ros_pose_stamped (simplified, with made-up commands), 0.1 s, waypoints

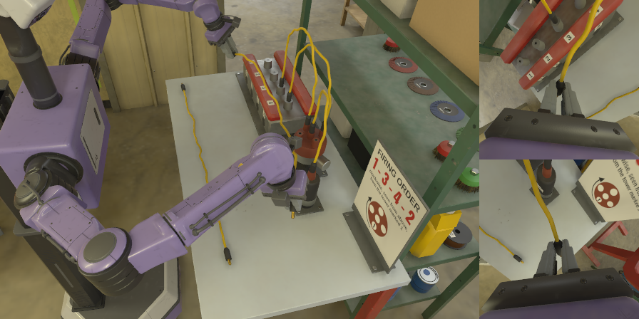R 617 -294 230, 34 12 -93, 87 -42 26, 15. L 556 383 230, 41 6 -91, -67 -66 -34, 15. Base. Camera 416 -791 935, 10 68 -73, 99 -14 1
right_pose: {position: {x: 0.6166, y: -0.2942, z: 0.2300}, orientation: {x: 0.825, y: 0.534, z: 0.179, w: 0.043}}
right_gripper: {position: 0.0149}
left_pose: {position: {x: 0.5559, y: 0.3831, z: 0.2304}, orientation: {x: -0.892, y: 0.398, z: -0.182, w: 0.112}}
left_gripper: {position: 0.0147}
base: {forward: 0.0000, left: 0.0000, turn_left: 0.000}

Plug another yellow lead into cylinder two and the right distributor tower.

right_pose: {position: {x: 0.6124, y: -0.2660, z: 0.2569}, orientation: {x: 0.844, y: 0.473, z: 0.254, w: 0.013}}
right_gripper: {position: 0.0000}
left_pose: {position: {x: 0.5544, y: 0.3831, z: 0.2567}, orientation: {x: -0.906, y: 0.319, z: -0.259, w: 0.099}}
left_gripper: {position: 0.0000}
base: {forward: 0.0002, left: 0.0000, turn_left: 0.000}
